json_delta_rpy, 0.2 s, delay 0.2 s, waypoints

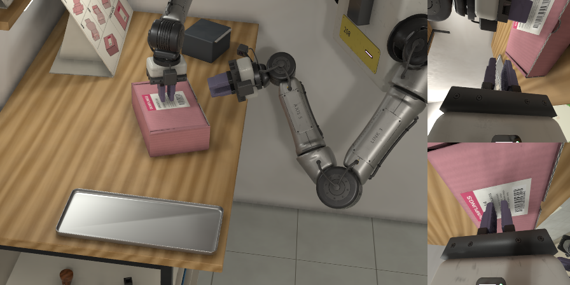R 595 -72 96, 1 0 -100, -100 4 -1, 12. L 499 27 166, 94 -19 -27, -28 1 -96, 14. Base. Camera 1013 1424 1123, -28 -75 -60, -95 31 5

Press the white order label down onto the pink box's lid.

{"right": {"position": {"x": -8.2, "y": 0.6, "z": -8.0}, "rotation": {"roll": -0.3, "pitch": 0.6, "yaw": 0.4}}, "left": {"position": {"x": -10.9, "y": 62.6, "z": 42.0}, "rotation": {"roll": -0.1, "pitch": -0.4, "yaw": 0.1}, "grip": 0.16}, "base": {"forward": -0.1, "left": -0.1, "turn_left": 0.0}}
